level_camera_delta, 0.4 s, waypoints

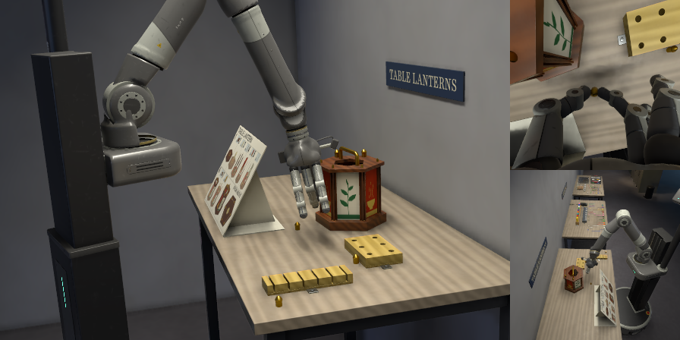R 133 502 1731, 20 98 -1, -9 0 -100, 11, tips 0 -20 176, 30 102 173, 0 14 178, -30 101 174. Base. Camera 614, -1 23 97, 100 6 0

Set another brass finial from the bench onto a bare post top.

R511417512500500500489t500510496i500493502m500486495r500497501 B500500500
